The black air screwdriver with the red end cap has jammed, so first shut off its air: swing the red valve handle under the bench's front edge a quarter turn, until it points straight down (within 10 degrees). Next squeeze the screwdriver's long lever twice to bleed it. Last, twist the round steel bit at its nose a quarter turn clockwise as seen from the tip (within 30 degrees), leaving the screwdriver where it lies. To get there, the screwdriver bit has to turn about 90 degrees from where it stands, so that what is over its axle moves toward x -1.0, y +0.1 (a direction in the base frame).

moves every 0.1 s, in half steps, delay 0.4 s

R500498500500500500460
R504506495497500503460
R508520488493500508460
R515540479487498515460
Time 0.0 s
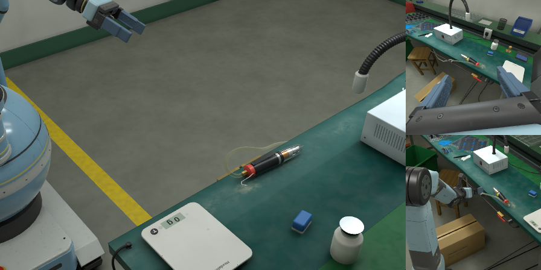C538 R458651550584544468478475406094e327550573

R521560471481498521460
R530574465474500523460
R532578464472500523460
R532582464470500522460
R534584464469500520463
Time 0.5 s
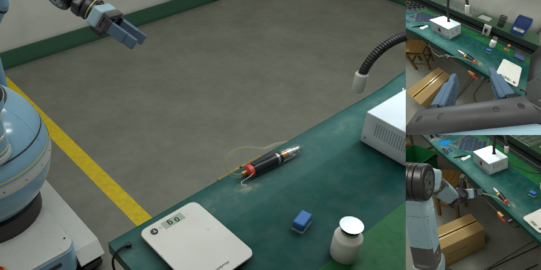C538 R461658547581548466481467408059e333550572

R535586467468500517500
R535586469466500515500
R537586469466500515500
R537586469467500513500e632570505
R536586471465500510500e630580513
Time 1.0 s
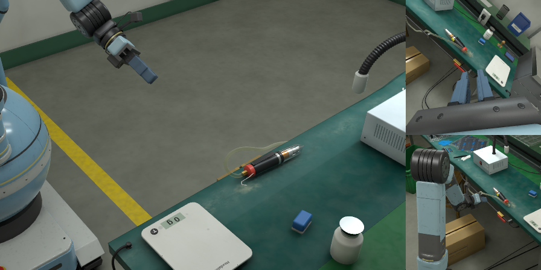C538 R469678538571553453489443419019e363555568

R537588474464498510500
R539588474464498508500
R539586476465498506500
R539586476465498506500
R538586478463498505500
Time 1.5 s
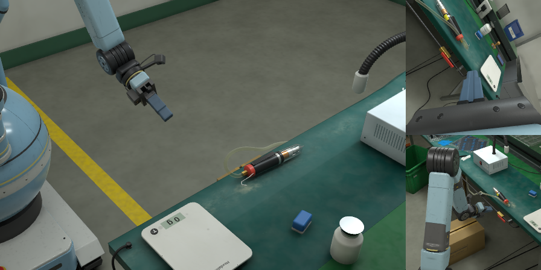C538 R479702529565544438498419441000e399573567

R537582480465498504500e588626533
R534576483468498503500
R527562487473498500500
R519542491481500500500
R510520495489500501500
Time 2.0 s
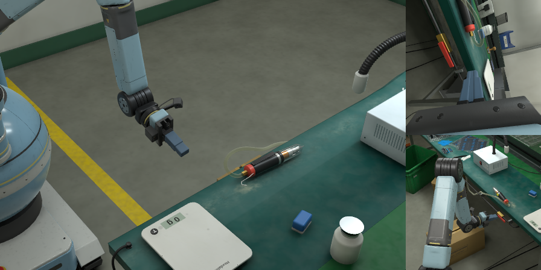C538 R491729522564523427506404474000e429602572

hold
R499498502
hold
hold
hold
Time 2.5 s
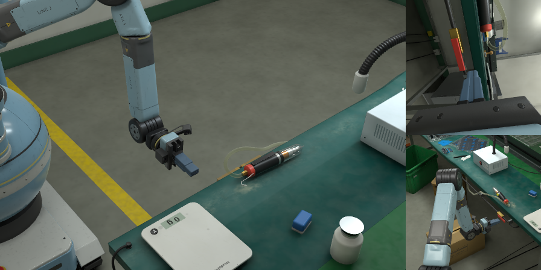C538 R496741519564510424507401492000e442625578

hold
R499494502
hold
hold
R501498498
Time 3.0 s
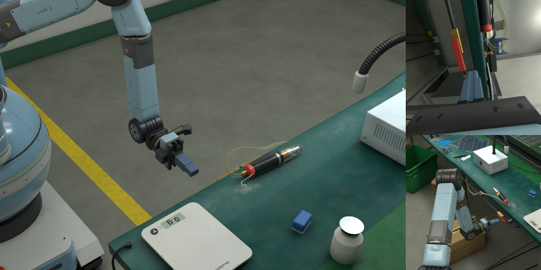C538 R496741519564510424507401492000e442626578

R508498488
R516500474
R527504460
R533506454
R526512462
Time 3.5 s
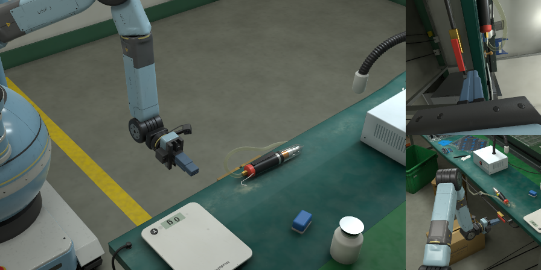C538 R497741519564511424507401492000e442625578

R515520477
R507528492
R502534501
R503536503
R508548507e515542507
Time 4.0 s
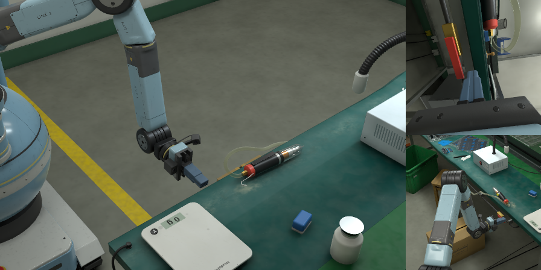C538 R503744509564510424507401492000e444629572

R513548512e514542510
R520546517
R525542522
R532536526
R535530530
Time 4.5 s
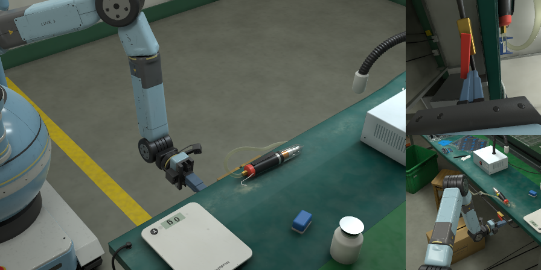C538 R504752509564509424505400493000e447637571

R538522533
R541514536
R541508536
R538500533
R533494529
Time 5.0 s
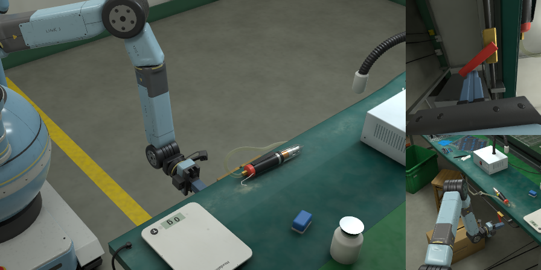C538 R509761512563509423507400493000e449646573

R526492523
hold
R519490519501494496500
hold
R518490518
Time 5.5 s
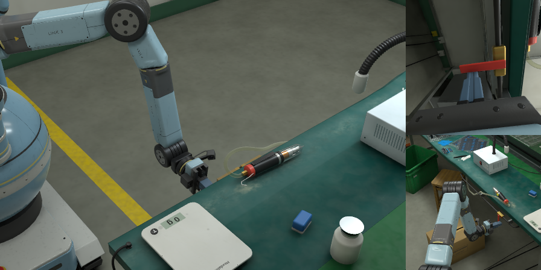C538 R514763517562511422508401492000e450650575

R504490522
R488486526
R476466537505494504500
R472444544512496510500
R483422536517498514500e464386508
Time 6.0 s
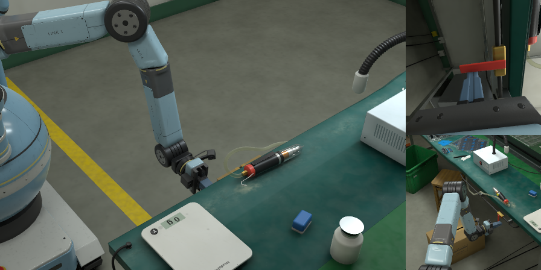C538 R514763517562511422507401492000e450650575

R496412532520500517500
R510402530522502517500
R518402522522502517500
R529406509522504517500
R540410498522506517500
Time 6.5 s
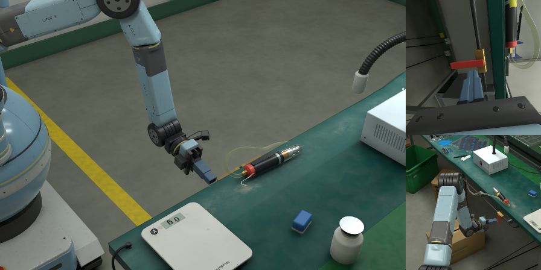C538 R509751525563523425515403483000e445634577

R550414486521506515500
R558420480519506514500
R565428478517508514500
R570438477514508515500
R577464482509504517500
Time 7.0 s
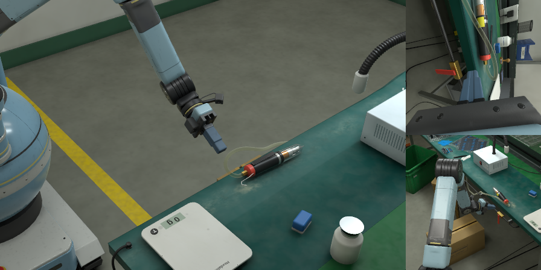C538 R517726528554547430528411463000e431604572

R578488484505502518500
R561502492502502515500
R539502495501500509500
R519500500
hold
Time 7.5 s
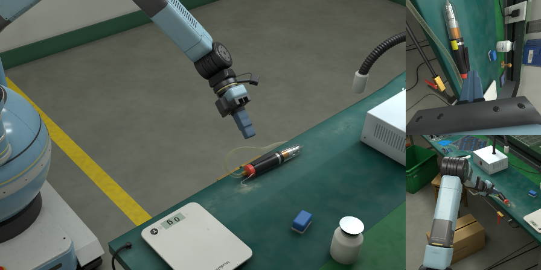C538 R536712523542562434538422451000e427600564

hold
R500496500
R501498498
R507508492
R512518483499500502500
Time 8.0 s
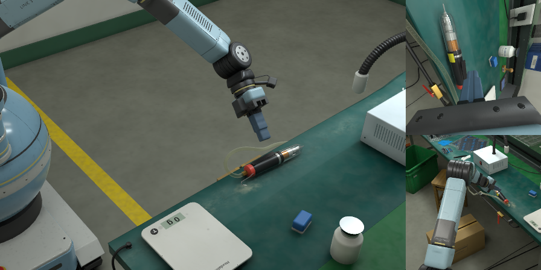C538 R543713522538565435542425450000e432607560

R515530479
R512534483
R507532490
R501530496
R500526500
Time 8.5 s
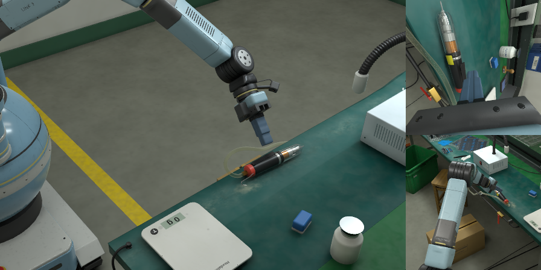C538 R545716519538565434543425450000e433610559

R498528501
R498522501
R498518501
hold
hold
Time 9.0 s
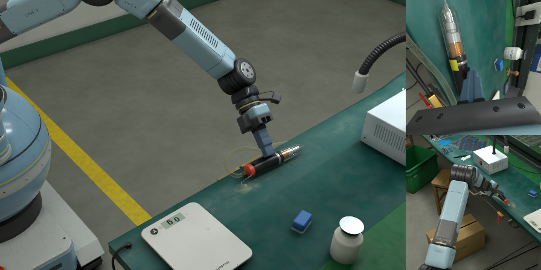C538 R547724517538565434542424450000e437616558

R498506501
R498494501
R498488501
R498488499
R500492500
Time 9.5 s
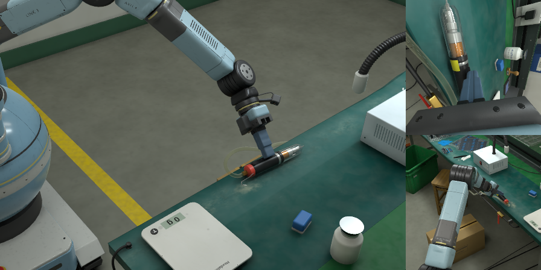C538 R547724517539564434542424451000e437617559

hold
hold
hold
R498506501
R498516501
